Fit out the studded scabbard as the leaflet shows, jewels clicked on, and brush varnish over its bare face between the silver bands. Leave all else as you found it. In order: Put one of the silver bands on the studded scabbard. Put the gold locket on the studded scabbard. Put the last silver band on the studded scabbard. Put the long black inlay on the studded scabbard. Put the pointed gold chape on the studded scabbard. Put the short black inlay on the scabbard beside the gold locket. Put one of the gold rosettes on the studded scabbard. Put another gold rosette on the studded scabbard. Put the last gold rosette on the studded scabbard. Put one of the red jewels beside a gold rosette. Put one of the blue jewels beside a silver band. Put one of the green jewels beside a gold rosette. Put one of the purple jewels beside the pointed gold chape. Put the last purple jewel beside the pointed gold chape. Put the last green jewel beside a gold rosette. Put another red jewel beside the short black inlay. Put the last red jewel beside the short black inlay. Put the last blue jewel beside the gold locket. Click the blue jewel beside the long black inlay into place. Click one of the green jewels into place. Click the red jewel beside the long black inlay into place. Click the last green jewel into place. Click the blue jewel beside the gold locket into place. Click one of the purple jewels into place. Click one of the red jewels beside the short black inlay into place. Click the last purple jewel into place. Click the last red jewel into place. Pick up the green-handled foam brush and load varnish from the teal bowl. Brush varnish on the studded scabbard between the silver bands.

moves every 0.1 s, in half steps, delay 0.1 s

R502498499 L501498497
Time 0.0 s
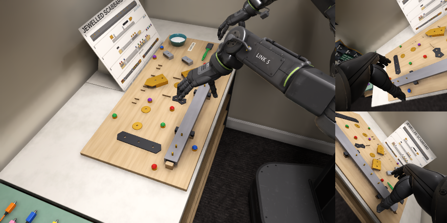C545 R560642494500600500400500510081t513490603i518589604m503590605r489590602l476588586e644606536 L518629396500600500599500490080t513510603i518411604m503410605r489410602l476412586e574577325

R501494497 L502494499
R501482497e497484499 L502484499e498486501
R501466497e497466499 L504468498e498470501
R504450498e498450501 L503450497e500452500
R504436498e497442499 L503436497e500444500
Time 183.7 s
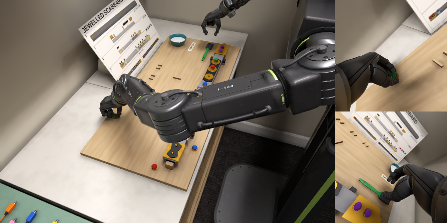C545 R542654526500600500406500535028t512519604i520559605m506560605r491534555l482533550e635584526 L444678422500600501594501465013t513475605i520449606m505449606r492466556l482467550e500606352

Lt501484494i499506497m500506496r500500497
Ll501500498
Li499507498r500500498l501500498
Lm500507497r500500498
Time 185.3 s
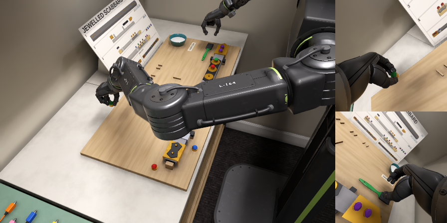C545 R542654526500600500406500535028t512519604i520559605m506560605r491534555l482533550e635584526 L444661422499600501594501465011t513473604i520449605m506449605r492465548l482466543e498597347

hold
hold
B497497500
B490487500
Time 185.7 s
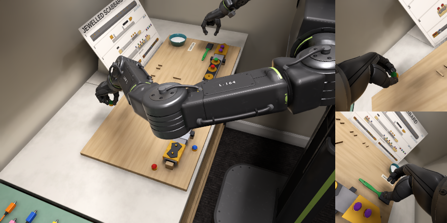C545 R542654526500600500406500535028t512519604i520559605m506560605r491534555l482533550e635584526 L444661422500600501594501465011t513473604i520449605m506449605r491465547l482465543e498597347

B480475500
B474467500
B474467500
B481475500
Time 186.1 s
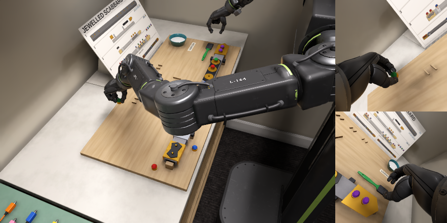C545 R551653531500600501406500535028t512519604i520559605m506560605r491534555l482533550e645584532 L453661427500600501594500465011t513473604i520449605m506449605r491465547l482465543e508597352

B491488500
hold
hold
hold
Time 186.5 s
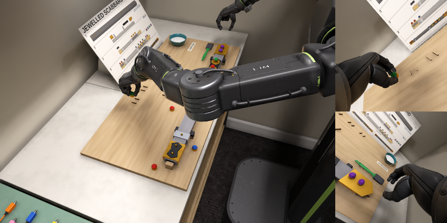C545 R559654537500600500406500535028t512519604i520559605m506560605r491534555l482533550e651584536 L461661433499600500594501465011t513473604i520449605m506449605r491465547l482465543e515597357

L510492503500500500500
hold
hold
hold
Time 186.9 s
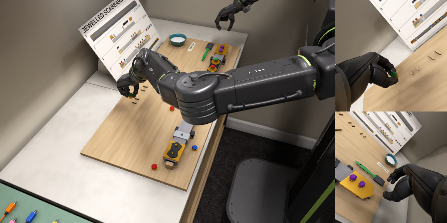C545 R559654536500600500406500535028t512519604i520559605m506560605r491534555l482533550e651584536 L461661432500600501594500465011t513473604i520449605m506449605r491465547l482465543e514597357

L499502496
hold
hold
hold
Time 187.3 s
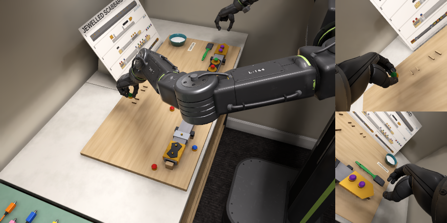C545 R558654536500600500406500535028t512519604i520559605m506560605r491534555l482533550e651584536 L460661432500600501594500465011t513473604i520449605m506449605r491465547l482465543e514597357

hold
L514500503
L530500512
L562498528
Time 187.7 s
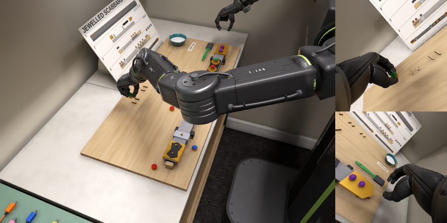C545 R558654536500600500406500535028t512519604i520559605m506560605r491534555l482533550e651584536 L461661433500600501594500465011t513473604i520449605m506449605r491465547l482465543e514597357

L588498539
L609498550
L620498556502500499500e500510528
L626498561e501512536
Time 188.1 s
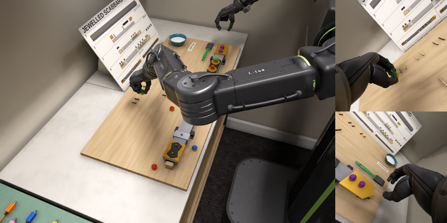C545 R559654536500600500406500535028t512519604i520559605m506560605r491534555l482533550e651584536 L475661439500600501594501465011t513473604i520449605m506449605r491465547l482465543e515599359

L630498559502500499500e502514549
L630500559502500499500e501504558
L630500559e498484574
L630498559502500499500e499462591
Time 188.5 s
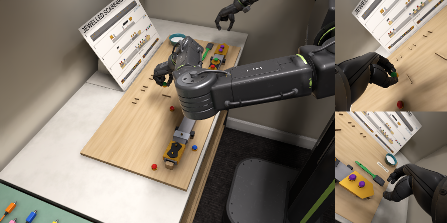C545 R559654536500600500406500535028t512519604i520559605m506560605r491534555l482533550e651584536 L494661448500600502594501465011t513473604i520449605m506449605r491465547l482465543e515600365

L630498559e503444608
L630498559e512436620
L625498557e524440624
L614498552500500500500e533446618
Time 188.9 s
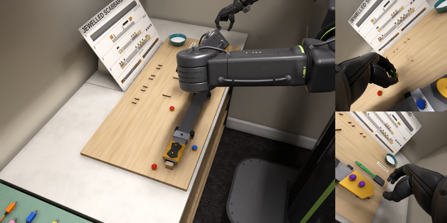C545 R559654536500600500406500535028t512519604i520559605m506560605r491534555l482533550e651584536 L515661459500600503594501465011t513473604i520449605m506449605r491465547l482465543e515593381

L598500544e533460597
L574504530e530484572
L548506520e521502543
L525504510502500499500e510502520
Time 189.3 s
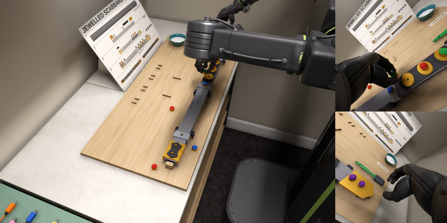C545 R559654536500600500406500535028t512519604i520559605m506560605r491534555l482533550e651585536 L534662468499600503594502465011t513473604i520449605m506449605r491465547l482465543e521586399

Le506506510
Lt503486495i499507498m499507497r500499499
hold
hold
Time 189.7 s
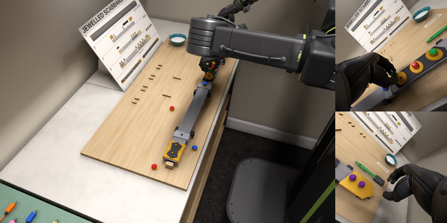C545 R558653536500600500406500535028t512519604i520559605m506560605r491534555l482533550e651584536 L536662469499600503594502465011t514473604i520449605m505449605r491464547l482465543e521586400

hold
L502504499
L504508499t500487496e502520499
L504514500503502501500e502526499
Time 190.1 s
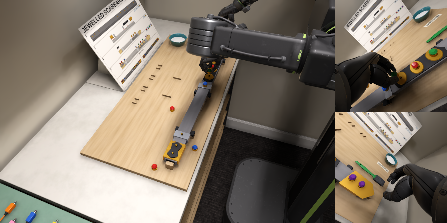C545 R559654536500600500406500535028t512519604i520559605m506560605r491534555l482533550e651584536 L536662469500600503594502465011t515472604i520448605m505449605r491464547l482465543e521587400

L504518500e501526497
L503520501503500503500e502522499
L502518499e502518499
L501514497e502516499
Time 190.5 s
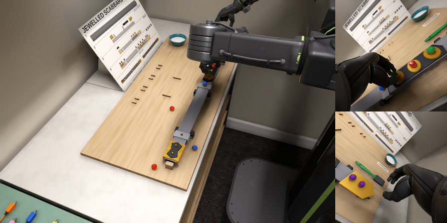C545 R558654536500600500406500535028t512519604i520559605m506560605r491534555l482533550e651584536 L536665469499600504594502465011t514473604i520449605m505449605r491464547l482465543e522591400

L501510497e502514499
L501506497
hold
hold
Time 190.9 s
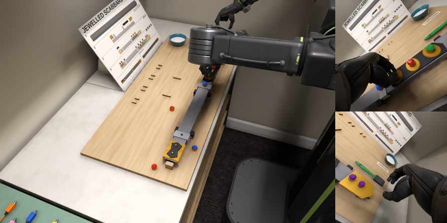C545 R559654536500600500406500535028t512519604i520559605m506560605r491534555l482533550e651584536 L536667469498600505594503465011t514473604i520449605m505450605r491464547l482465543e522593400

Lt500490497i499506498m500505498
L501502497t500497499i500502499m500502499
Lt500501500i500499500m500499500
Lt500501500m500498500
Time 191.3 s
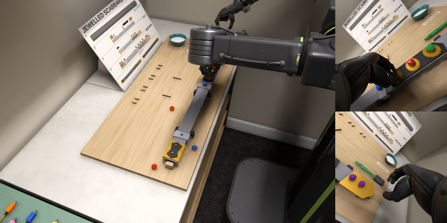C545 R559654536500600500406500535028t512519604i520559605m506560605r491534555l482533550e651584536 L536668469498600505594503465012t514474604i520448605m505449605r491464547l482465543e522593400

Lt500502500i500498500m500498500
L501498497t500502500i500497500m500498500
L501486497t500506500i500494500m500494500r500501501l500500501
L499470492500502500500i500494500m500494500l500501503e496470500
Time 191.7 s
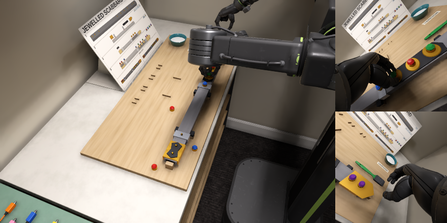C545 R558654536500600500406500535028t512519604i520559605m506560605r491534555l482533550e651584536 L536668469498600505594503465017t514476604i520445605m505447605r491464547l482465543e522593400

L486462469500506500500t499504500m500495500r500502505e485438484
L471462441500510500500r500501504l501502504e472424455
L454472408499512498500l501501503e462436418
L445484390497514499500r500500502l500500502e461454393
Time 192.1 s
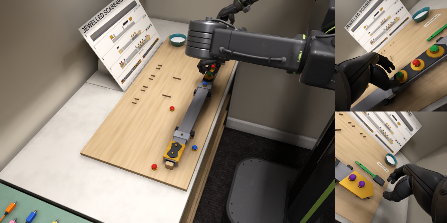C545 R559654536500600500406500535028t512519604i520559605m506560605r491534555l482533550e651584536 L534663466498600505593504463027t513481604i520440605m505441605r491466551l482466546e520586397

L441494379497516499500l500500501e466464378
Re498502501 L440500377497518499500r500500502l500500501e473476363
L440500377497518499500
L440498377497518499500r500500502l501500501e493492342
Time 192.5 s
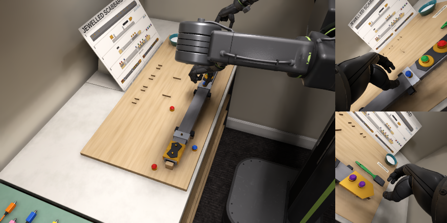C545 R558654536500600500406500535028t512519604i520559605m506560605r491534555l482533550e651585536 L525661447499600504589503454028t513481604i520440605m505441605r491466553l482467549e514579378

L439500376497516499500e507510330
L438500378497516499500e524530317
L437500376498516501500r500500501e545538322
L437500376498518501500e558530334
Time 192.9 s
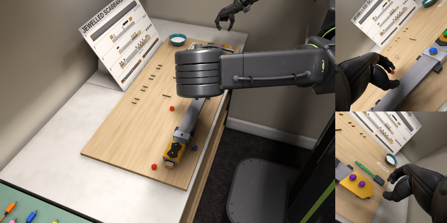C545 R559654536500600500406500535028t512519604i520559605m506560605r491534555l482533550e651584536 L513661425500600503583501445028t513481604i520440605m505441605r491466555l482467550e516581343

L437500376498518501500e568516349
L440500377498518501500e576514368
L438498378498518501500e578506384
L438500378498516501500e578508401
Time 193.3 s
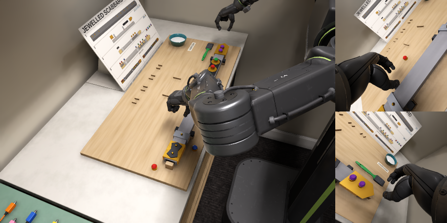C545 R559653536500600500406500535028t512519604i520559605m506560605r491534555l482533550e651584536 L504661407500600502578501437028t513481604i520440605m505441605r492466555l482467550e524583324

L438498378498516501500e573504418
L438498378498516501500e565500434
L438498378498518501500e559500447
L440502384498518501500
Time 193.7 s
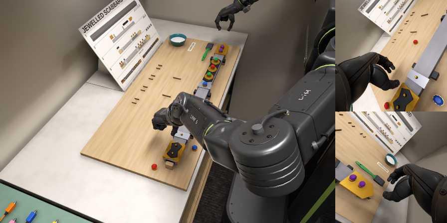C545 R558653536500600500406500535028t512519604i520559605m506560605r491534555l482533550e651584536 L494661387501600501571500430028t513481604i520440605m505441605r492466555l482467550e537584308

L450514399499516503500
L461528421499512503500
L476536449
L488534475
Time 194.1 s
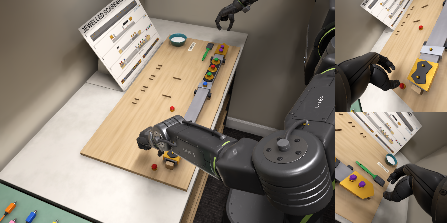C545 R558653536500600501406500535028t512519604i520559605m506560605r491534555l482533550e651584536 L485663370500600501565500424028t513481604i520440605m505441605r492466555l482467550e543584303

L496522491
L501512497
hold
hold
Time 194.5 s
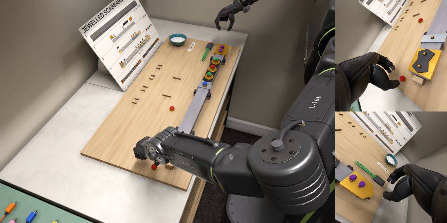C545 R558654536500600501406500535028t512519604i520559605m506560605r491534555l482533550e651584536 L483668366500600500564500423028t513481604i520440605m505441605r492466555l482467550e543585304

hold
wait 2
L503498501
L503498503
hold
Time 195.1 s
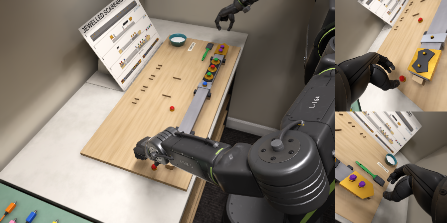C545 R558653536500600501406500535028t512519604i520559605m506560605r491534555l482533550e651584536 L483668367500600500564500423028t513481604i520440605m505441605r492466555l482467550e542585304

hold
hold
L504510499
L506522498
L507538497
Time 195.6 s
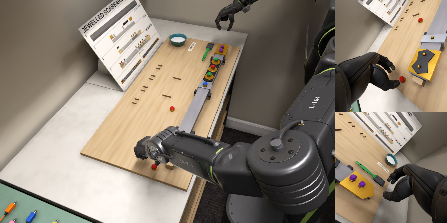C545 R558653536500600501406500535028t512519604i520559605m506560605r491534555l482533550e651584536 L483668367500600500564500423028t513481604i520440605m505441605r492466555l482467550e542585304

L506544498
L503540497
L503530497t500498500i499503500m500502500e494516507
L504518499t500495500i499505500m500504500e499516503
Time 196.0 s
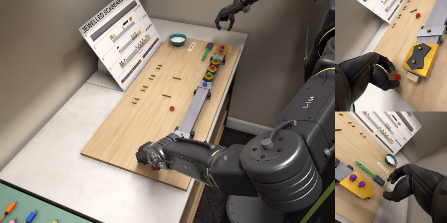C545 R558653536500600501406500535028t512519604i520559605m506560605r491534555l482533550e651584536 L484675367500600500564500423028t513481604i520440605m505441605r492466555l482467550e540587306

L502510499500500500500i500505500e497510503
Lt500496500i500505500m500504500e497504503
Lt500496500i500505500m500504500
Li500505500m500504500
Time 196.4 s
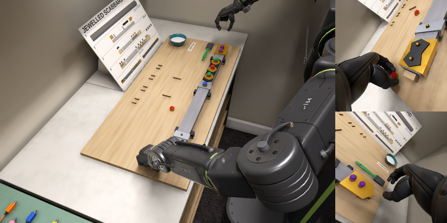C545 R558653536500600501406500535028t512519604i520559605m506560605r491534555l482533550e651584536 L484678366500600500564500423017t513476604i520446605m505445605r492466555l482467550e540589306

Lt500496500i500505500m500504500
Lt500501500i500500499m501504500
Li500499499m501502500
Lt500493498i499504499m500501499
